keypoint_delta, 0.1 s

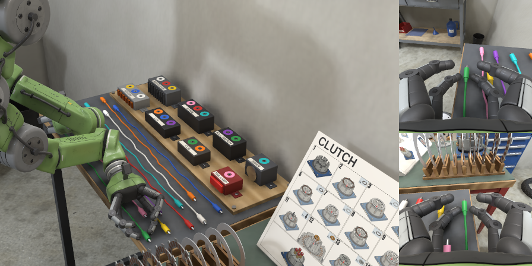R -124 878 1011, 43 40 -81, -88 1 -47, 36, tips 18 -26 131, 18 26 130, -18 15 147, -18 -16 146. L -434 877 1512, -54 40 74, 81 -1 59, 36, tips 18 26 131, 18 -26 130, -18 -15 146, -18 17 147. Base. Camera 904, 0 52 85, 100 -1 0

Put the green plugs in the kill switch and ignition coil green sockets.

R501501498507499506501498499t500501499i500500501m500497499r500486504 L497500502509502503500500500t500500500i500500500m500501500r500515504 B500500500
